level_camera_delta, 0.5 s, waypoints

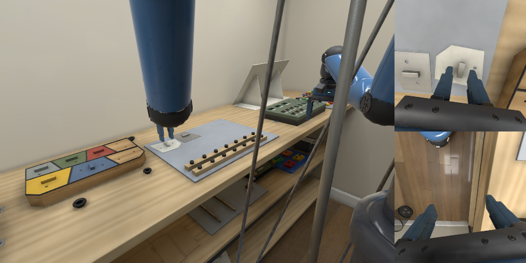R 471 276 731, 0 100 0, -78 0 62, 94. L -145 314 737, 0 100 0, -84 0 -55, 30. Base. Camera 364, -2 38 93, 100 6 0

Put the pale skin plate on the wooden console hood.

R500500500 L498525500500500500470 B500500500
